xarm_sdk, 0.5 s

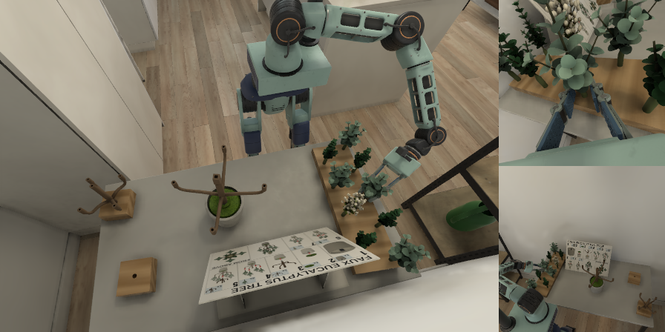R 503 207 55, 38 -78 -50, -90 -44 0, 31. Base. Camera 756 -263 843, -51 8 -86, 21 98 -3
arm.set_servo_cartesian([502.9, 206.8, 55.3, -179.4, -60.0, -64.5])
arm.set_gripper_position(193)
base.move(0.0, 0.0, 0.0)

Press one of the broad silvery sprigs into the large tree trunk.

arm.set_gripper_position(2)
base.move(-0.2, 0.1, 0.0)
